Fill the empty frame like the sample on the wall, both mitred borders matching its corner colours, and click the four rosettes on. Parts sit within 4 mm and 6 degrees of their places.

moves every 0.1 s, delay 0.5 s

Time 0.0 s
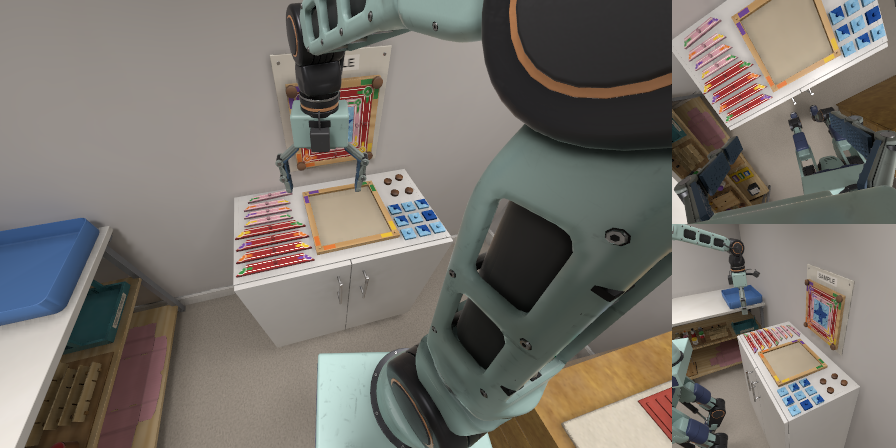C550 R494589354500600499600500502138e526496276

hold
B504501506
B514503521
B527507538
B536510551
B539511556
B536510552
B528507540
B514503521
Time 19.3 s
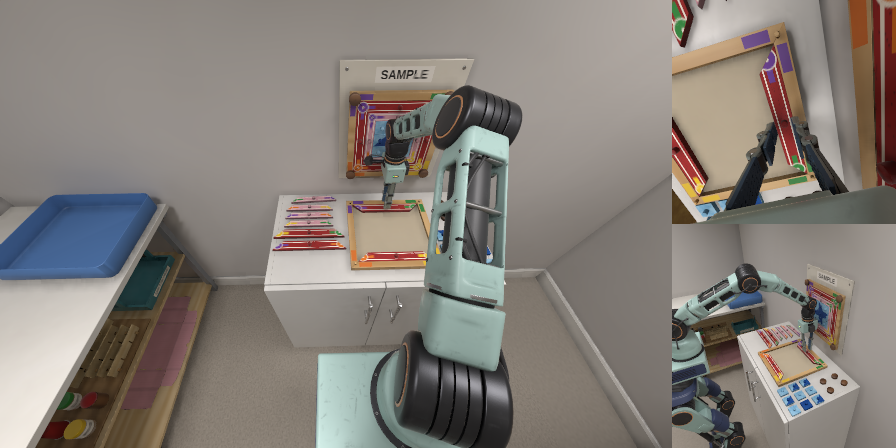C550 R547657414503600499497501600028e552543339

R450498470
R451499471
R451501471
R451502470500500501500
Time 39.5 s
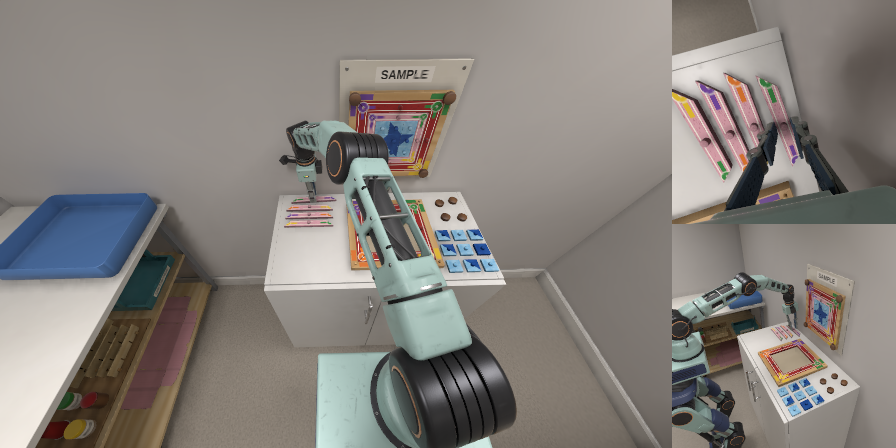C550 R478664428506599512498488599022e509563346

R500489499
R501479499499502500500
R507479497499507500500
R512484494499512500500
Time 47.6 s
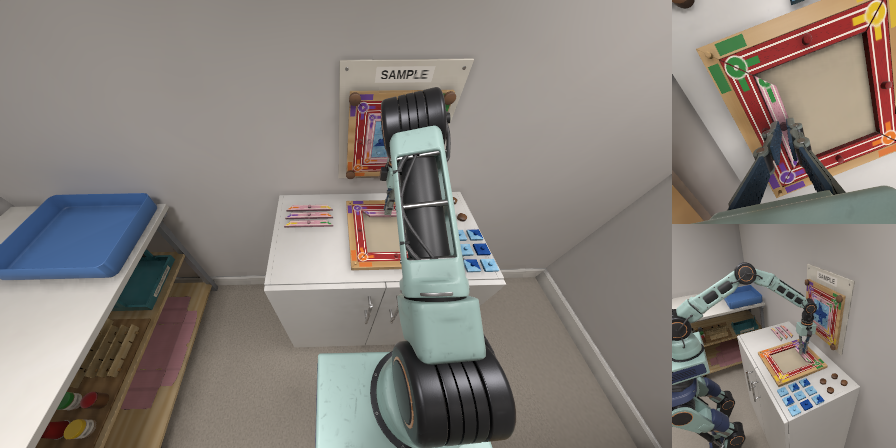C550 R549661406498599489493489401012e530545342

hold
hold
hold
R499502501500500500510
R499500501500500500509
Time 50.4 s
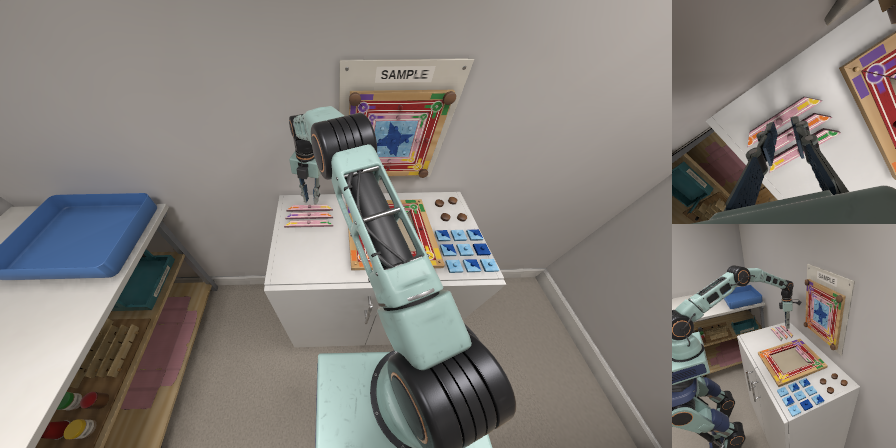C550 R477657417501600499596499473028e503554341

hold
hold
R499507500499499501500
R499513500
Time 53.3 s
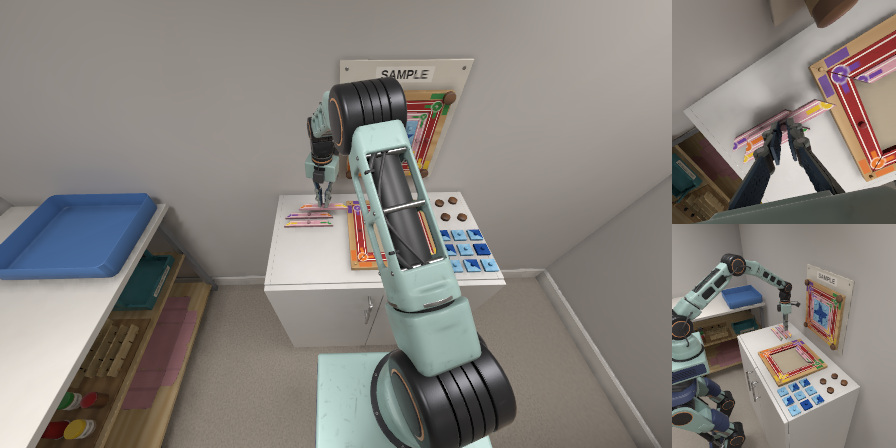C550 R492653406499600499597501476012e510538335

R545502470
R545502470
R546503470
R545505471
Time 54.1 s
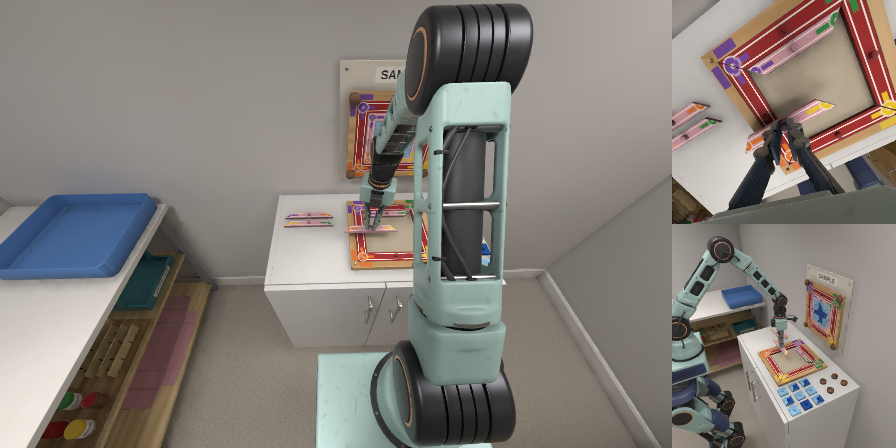C550 R532653379499600499597501476012e531518322

R505503497
hold
hold
hold
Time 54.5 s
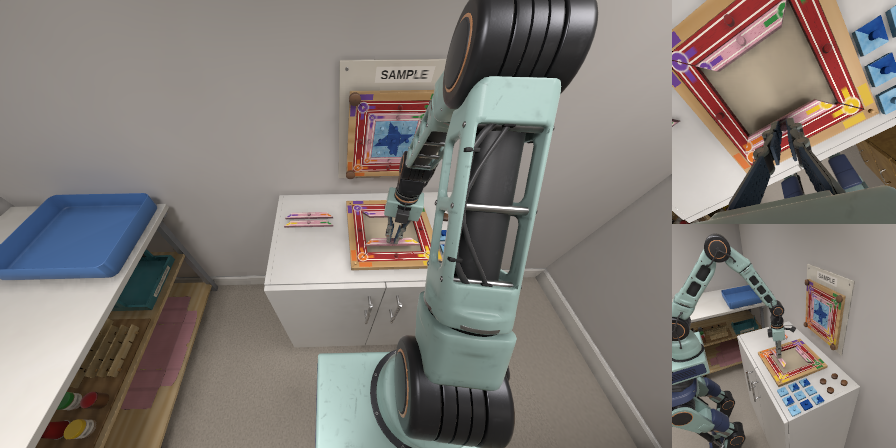C550 R547655369499600499597501475012e539515318

hold
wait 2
R500503500500499500500
R500507500
R500507500
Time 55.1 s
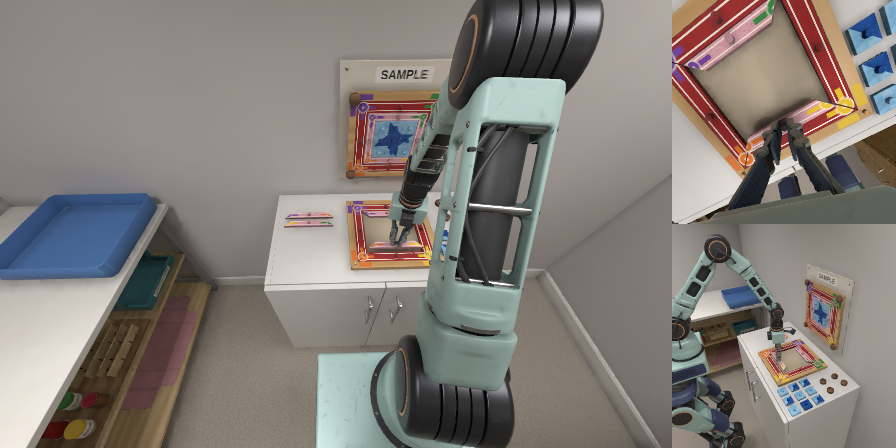C550 R550657367499600499597500475012e541515318

R500505500
R500504500
R500504500
R500504500500500501500
R499504500
R499504499
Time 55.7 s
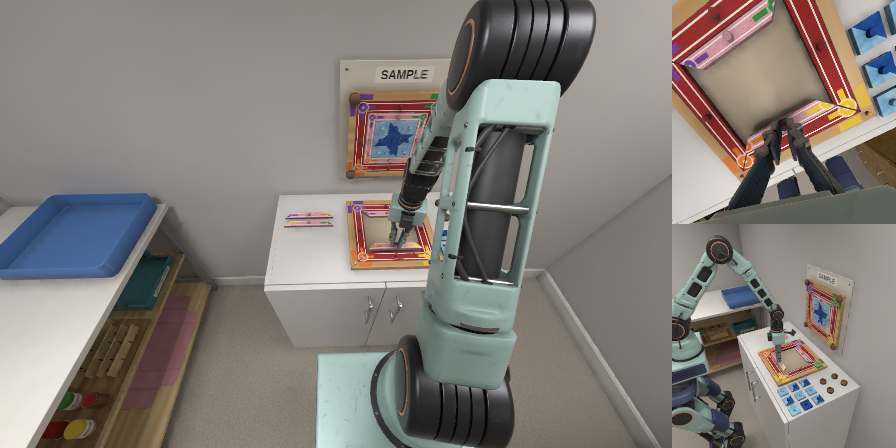C550 R550659367499600499597500476012e541516320

R500504498
R500503499
R500502500
hold
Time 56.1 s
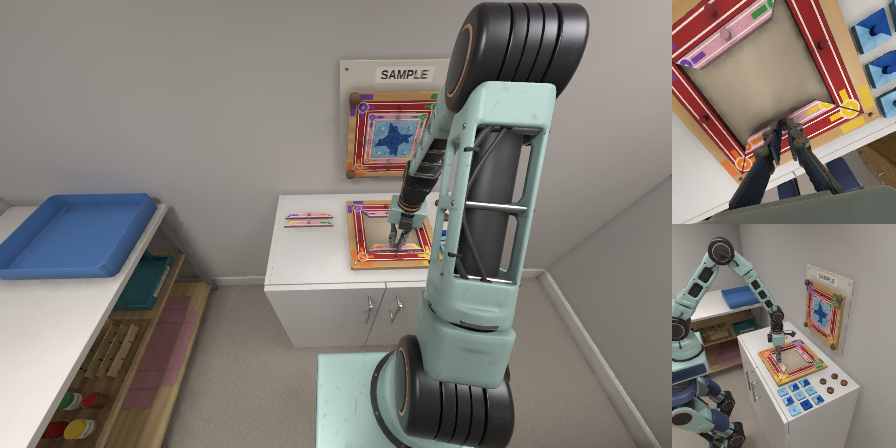C550 R550661367499600499597501476012e542517321

hold
hold
hold
hold
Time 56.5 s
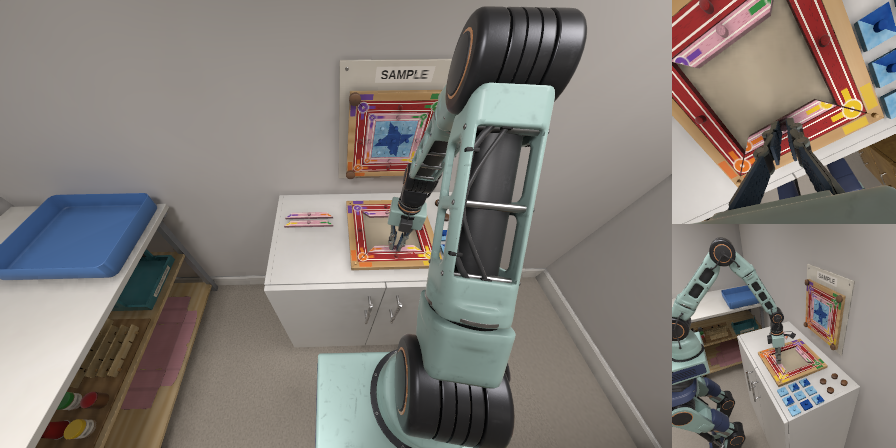C550 R550663367499600499597501476012e542518322

R500501500500500500510
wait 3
R500495500
R500485500
R493480504501499500507
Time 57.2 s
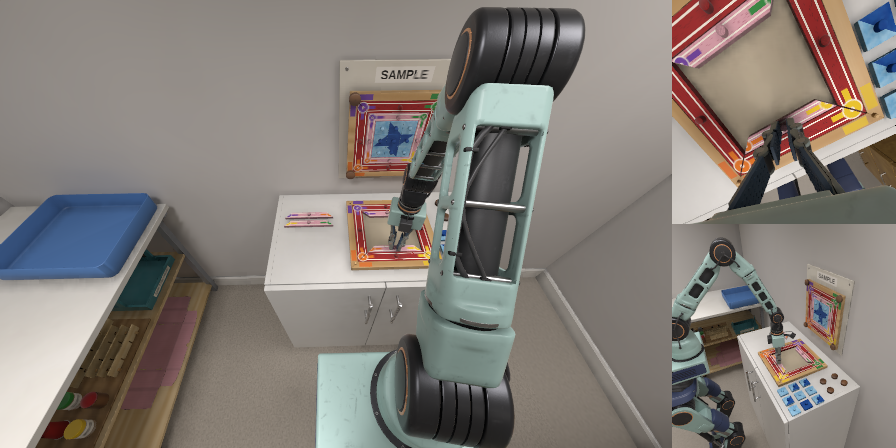C550 R550663367499600499597501476012e542518322

R479484510500498500500
R465490518500497500500
R455492525500496500500
R449494528500495500500
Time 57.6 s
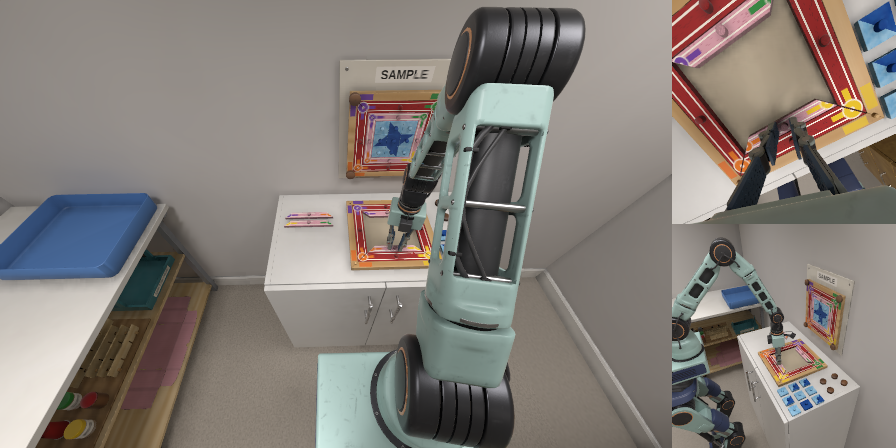C550 R550662367499600499597501476022e542518321

R448496528500495500500
R447498528500495500500
R448499528500495500500
R448500528500495500500
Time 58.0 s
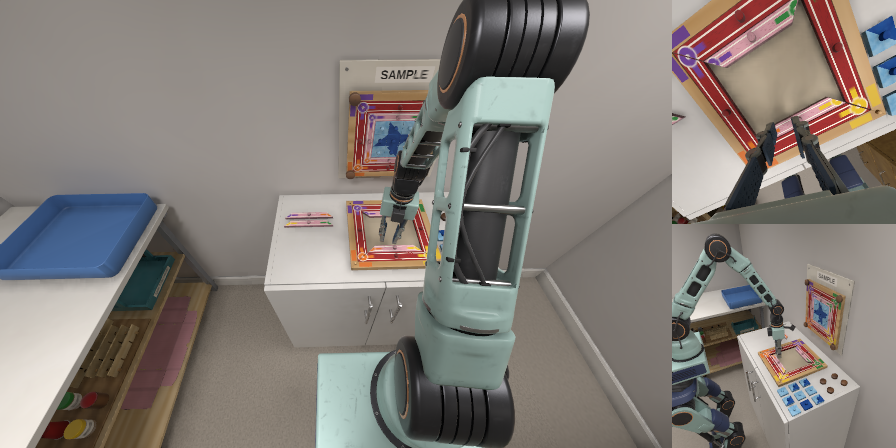C550 R541655371499600499598501478029e537515319

R448502528500495501500
R448503528501495501500
R449504528501495500500
R452506525501495500500
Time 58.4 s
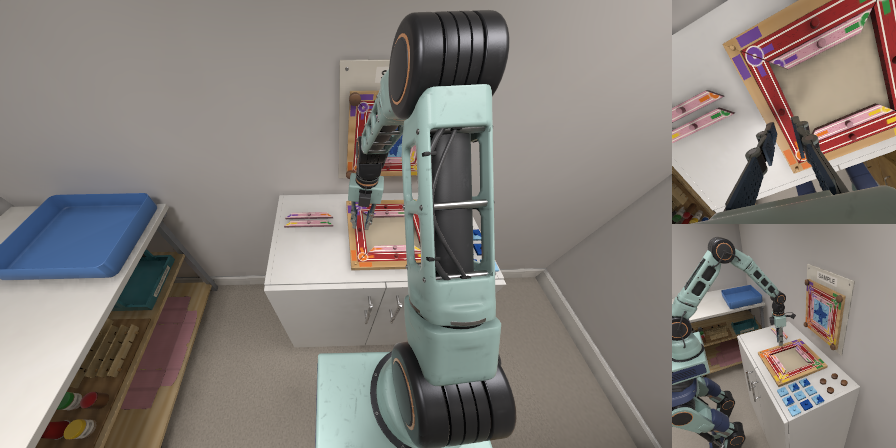C550 R521653382499600499599500485029e525520324

R459510521501496501500
R471510516501497501500
R483508510501498500500
R492505505
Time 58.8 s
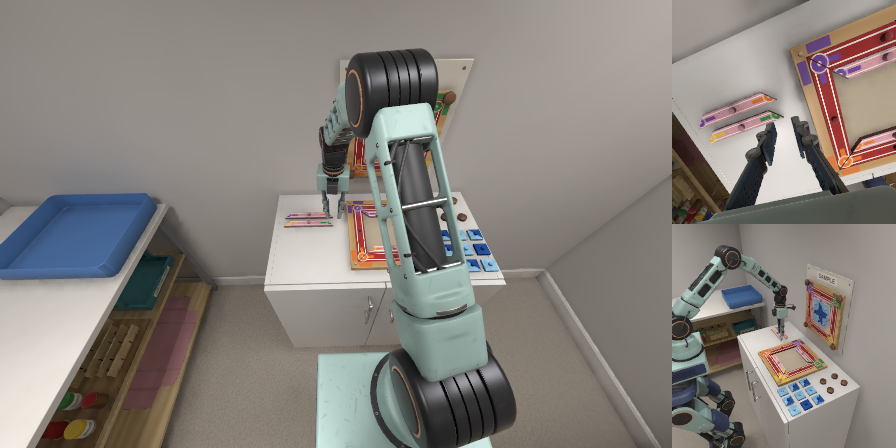C550 R495654396499600498600500494029e514530331

R497502501500499501500
hold
hold
hold
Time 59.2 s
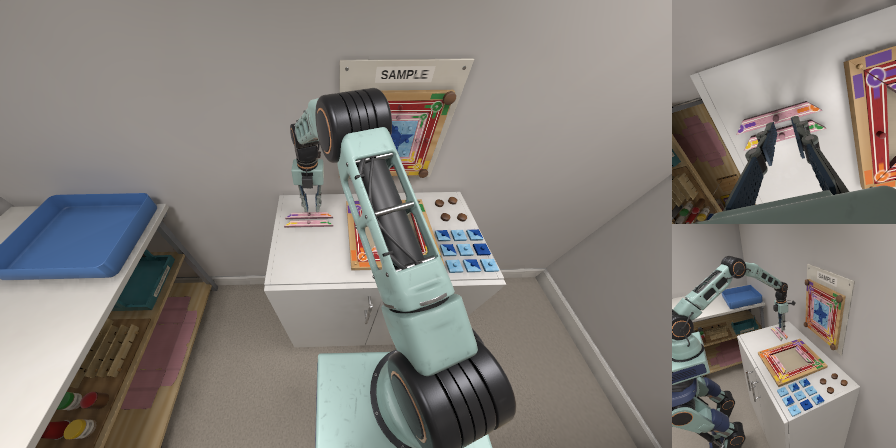C550 R479657405500600498600500500029e505543336

hold
hold
hold
R500506500
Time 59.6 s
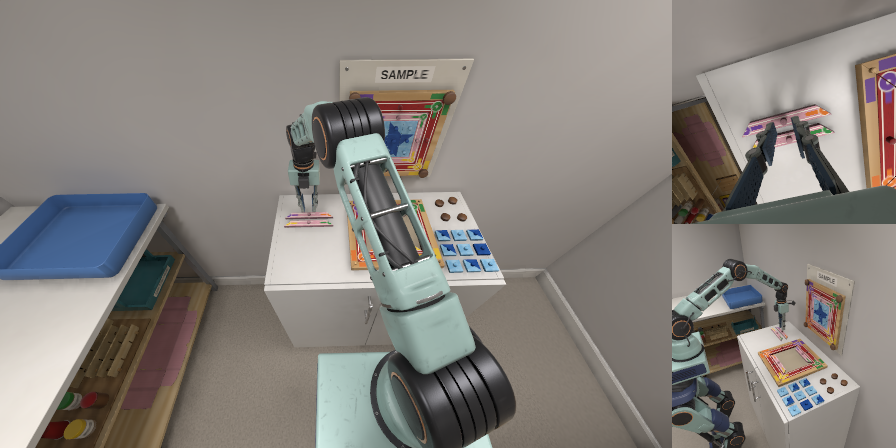C550 R475659407500600498600500501029e504545337

R499512500501500499500
R499514501
R499511501
R500507500
R500504500
R500502500
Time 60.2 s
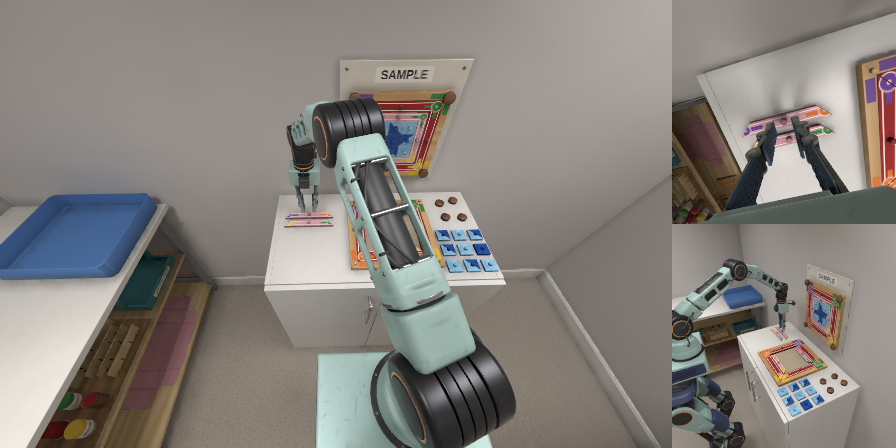C550 R475659407499600498600501501029e504546338

R500501500500500500471
hold
hold
hold
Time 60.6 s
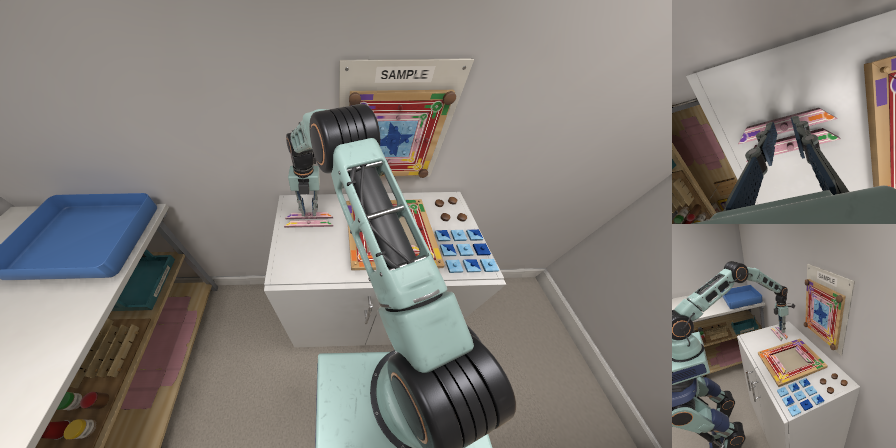C550 R475664407500600499600500501029e503548338

hold
hold
R500498500
R500487500
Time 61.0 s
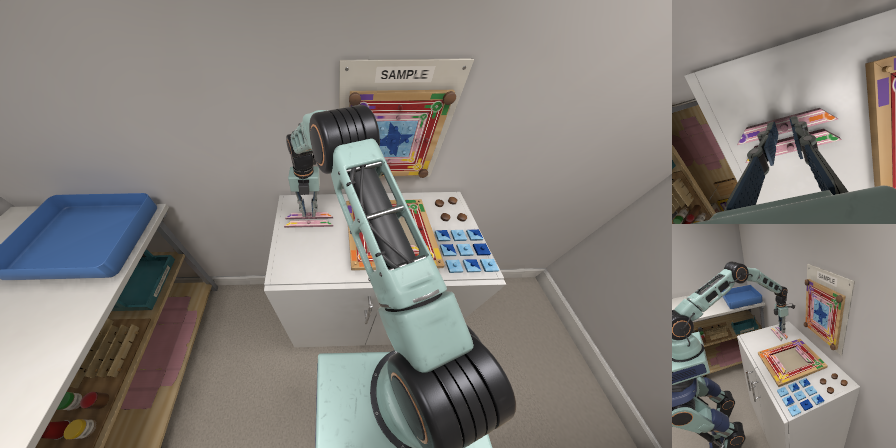C550 R475665407500600499600500501020e503549339

R502476499500501500500
R510476496500507500500
R520483493500513500500
R530488489499521500500
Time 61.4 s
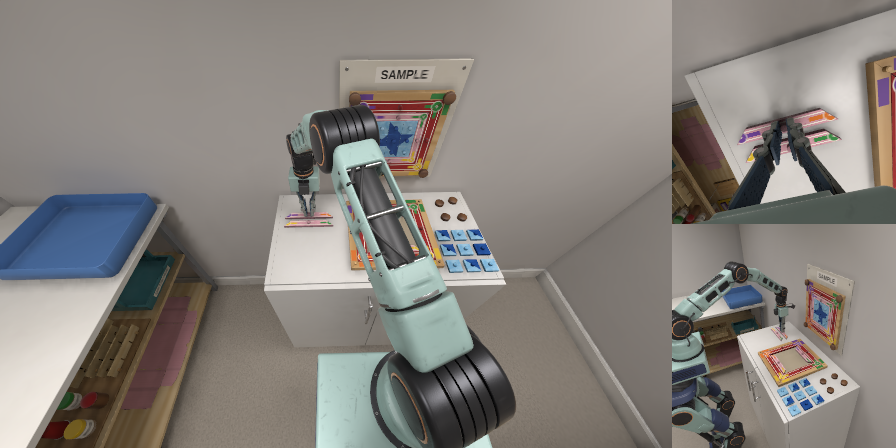C550 R475665407500600499600500501012e503549339

R536491486499529500500
R538495486500532500500
R539497486499531500500
R539498486499532500500
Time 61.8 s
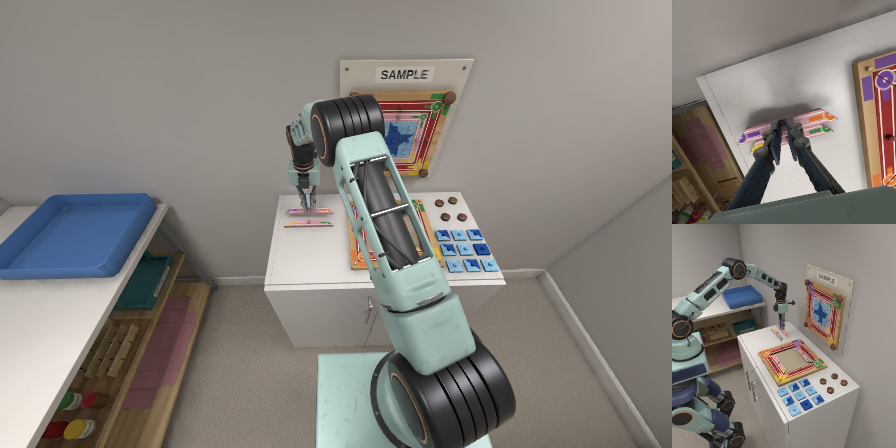C550 R477657407500600499600500497012e504543336

R539499486499532499500
R539501486500531499500
R539502485500531499500
R538502486499531500500
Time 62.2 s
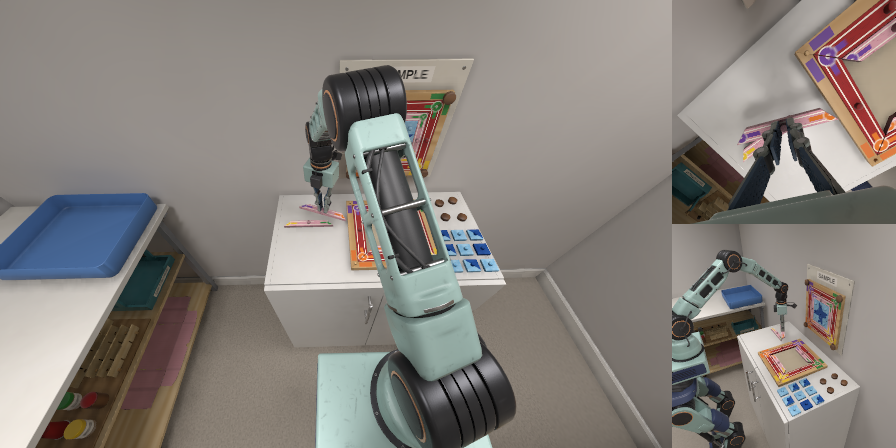C550 R491653401500600500591500458012e509533331

R536503487499531500500
R532505488499528500500
R526508490500524499500
R518508494500516499500
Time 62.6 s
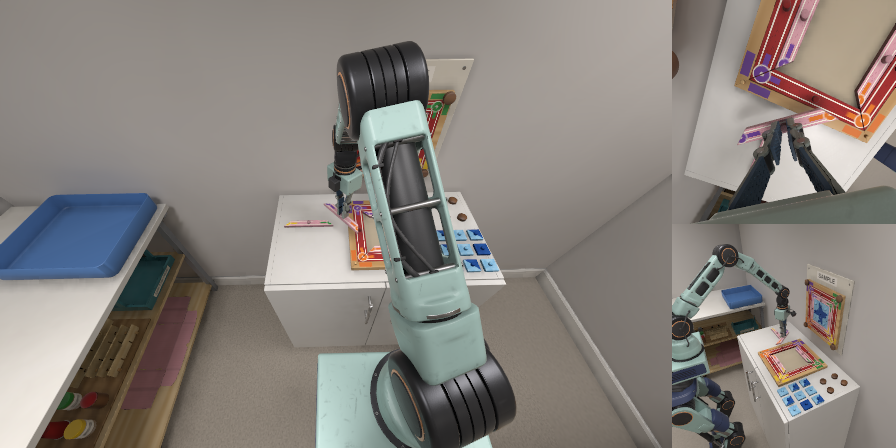C550 R509653394499600499560500420012e513526328

R510506496499509499500
R505503498
R501501500500501500500
hold
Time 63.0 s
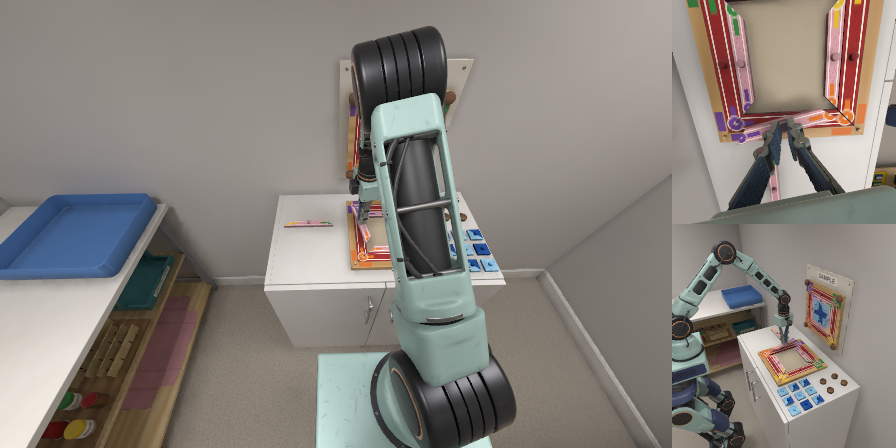C550 R524654388499600499518499402012e517524326

hold
hold
hold
hold
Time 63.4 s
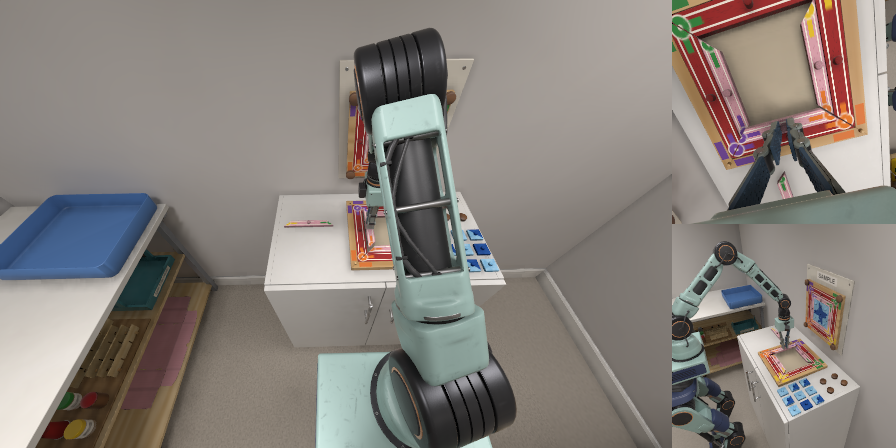C550 R530657386500600498501498400012e517525327

R499503499501499500500
R499507498502499500500
R500507498
R500505499
R500504500
R500504500
R500504500
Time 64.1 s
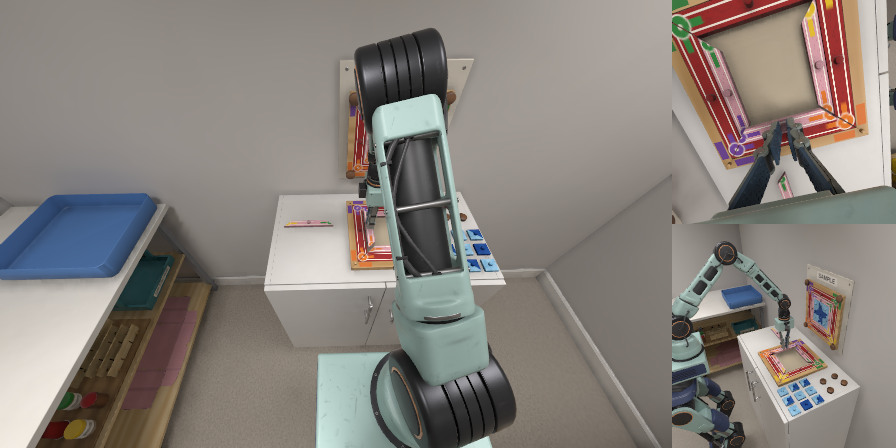C550 R530657386499600499501499400012e517525327

R500504500
R499504500
R499504500
R500503500
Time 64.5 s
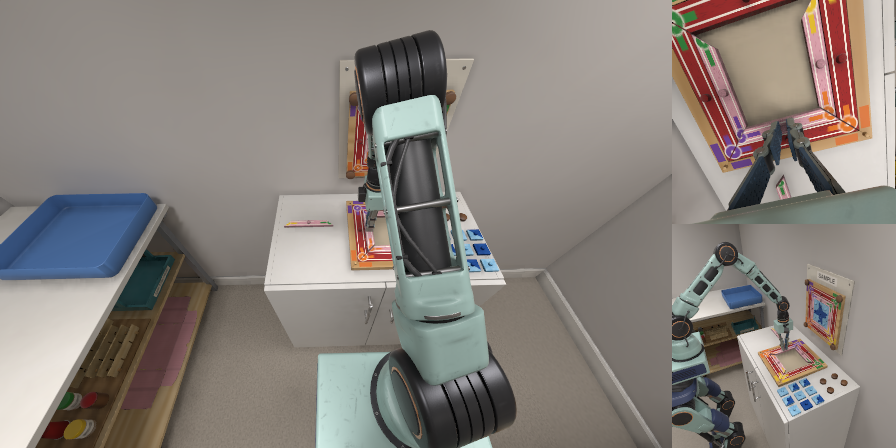C550 R530660386500600500502500400012e518525328

R500502500
hold
hold
hold
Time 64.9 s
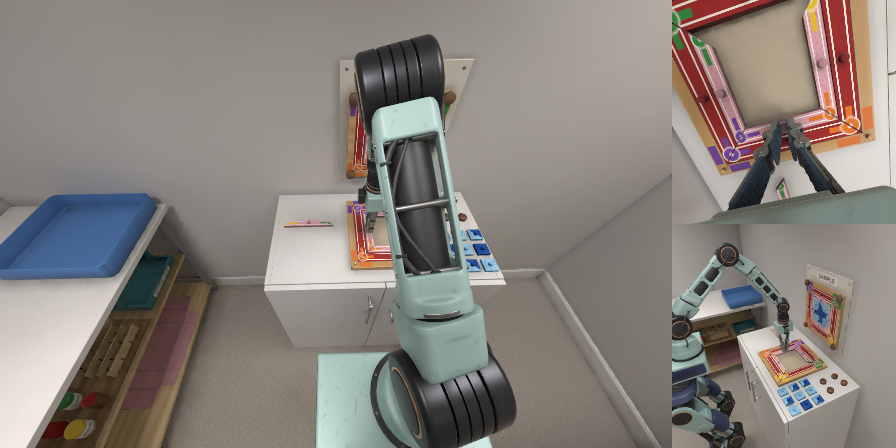C550 R530662386500600500502500400012e518526329

hold
hold
R500501500501500500510
hold
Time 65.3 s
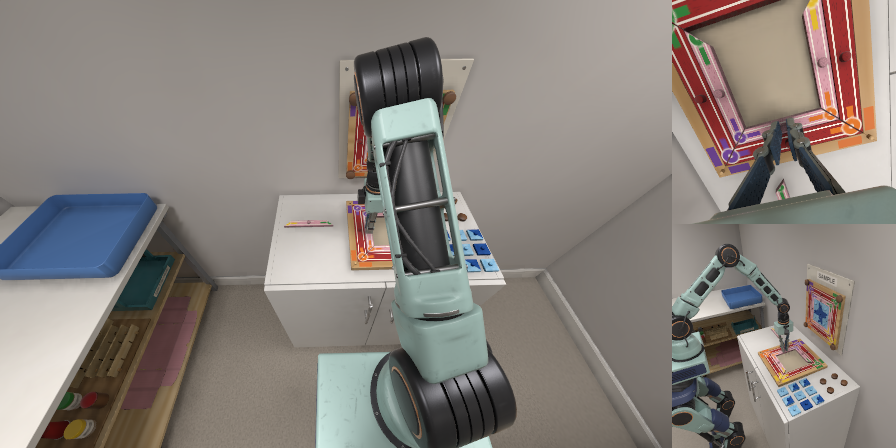C550 R530663386499600500502500400012e518527329

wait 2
R500495500
R500484500
R492480501500497500506
R479485504500491500500
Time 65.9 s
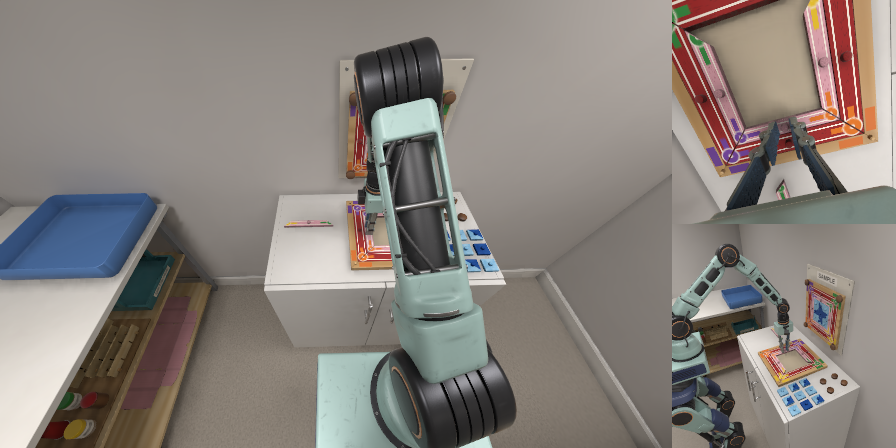C550 R530663386499600500502500400022e518527329

R465490508499483500500
R452493510499475500500
R446496511500471500500
R445498511500470500500
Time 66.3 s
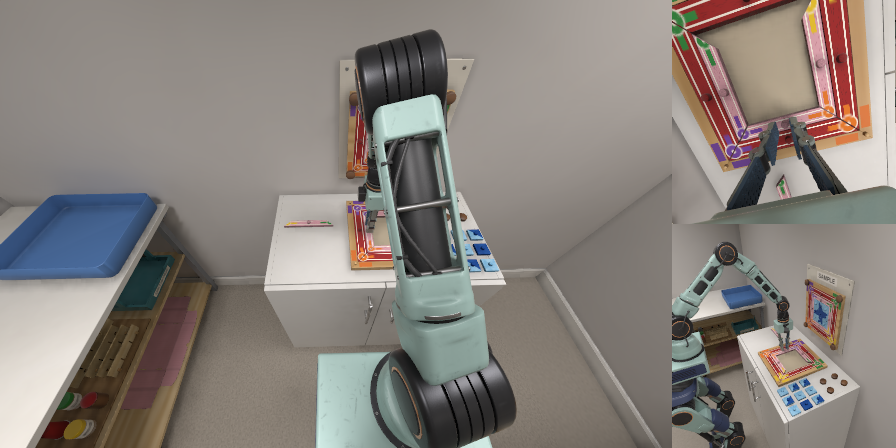C550 R529658386499600501502501400022e518525327

R445500511500469500500
R445502511500469500500
R449505510500471500500
R458509508500475501500
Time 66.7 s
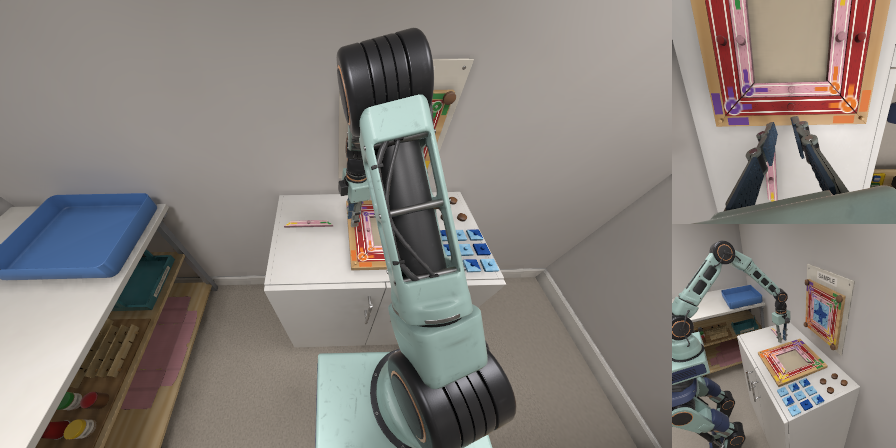C550 R512654390499600500532500405028e513524325

R469510506500481501500
R482507504500488501500
R490504502500494501500
hold
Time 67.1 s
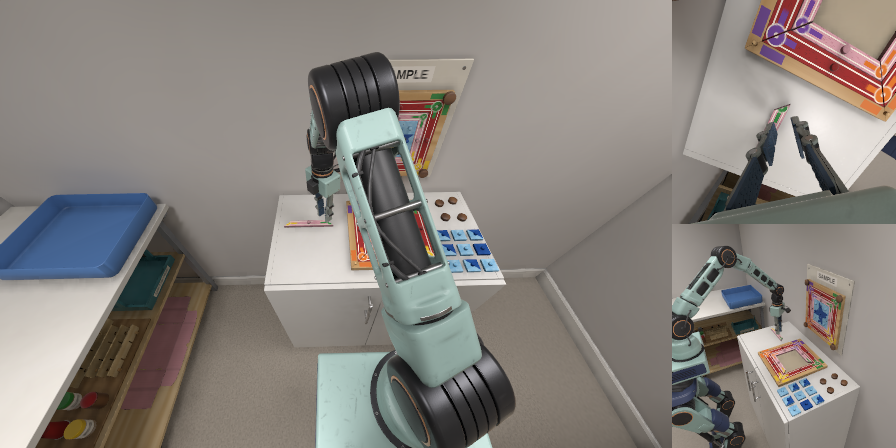C550 R488654395500600499572499430028e505530327

hold
hold
hold
hold
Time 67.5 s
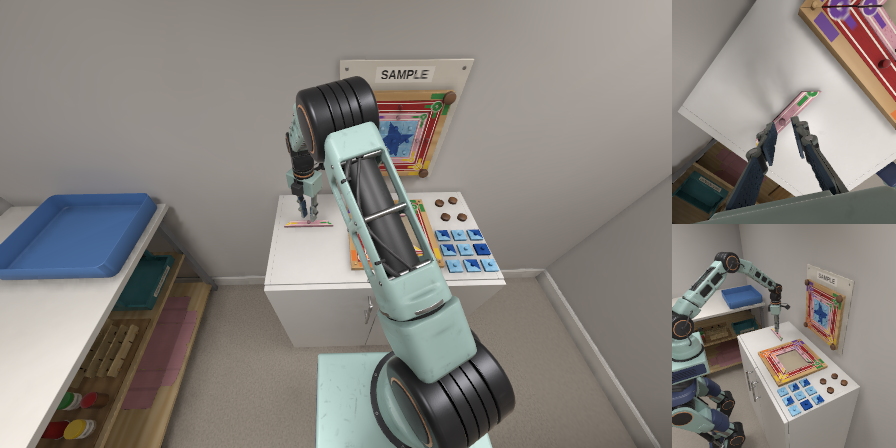C550 R476658397500600498587499451028e500537331

hold
hold
R500507500
R499513500501500499500
R499515500
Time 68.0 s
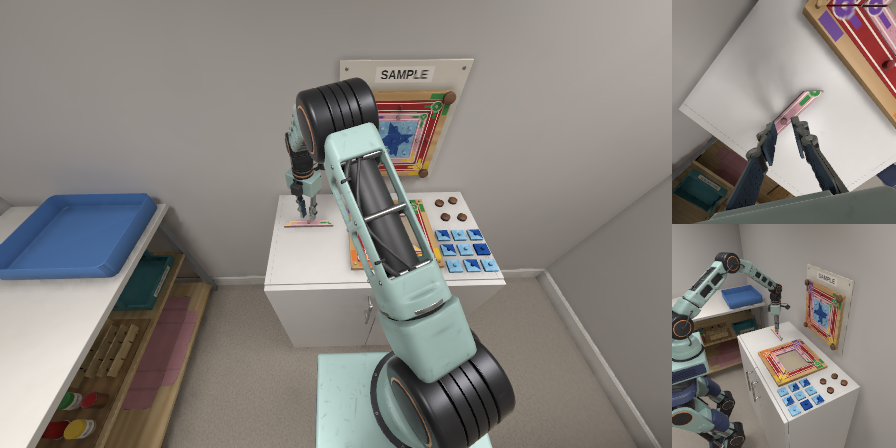C550 R476658397499600498587500451028e500537331

R499511500
R501508500
R500505500
R500502500
R500500500500500501472
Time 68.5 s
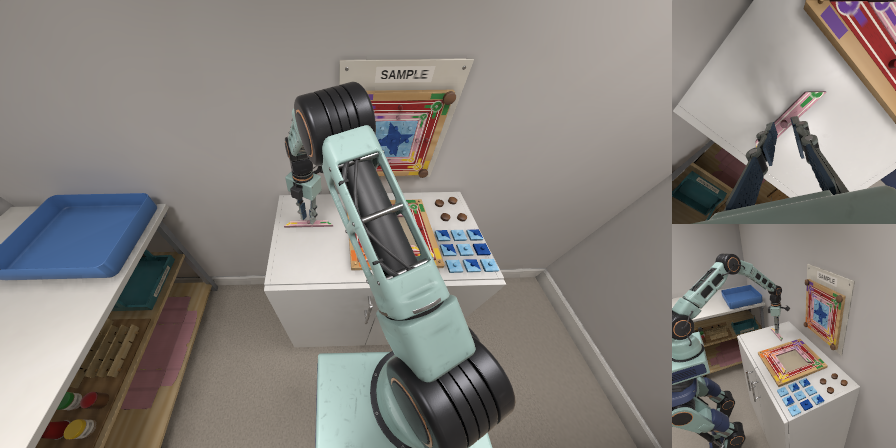C550 R476661397500600499587499451028e499539332

hold
R500500500500500500500
hold
hold
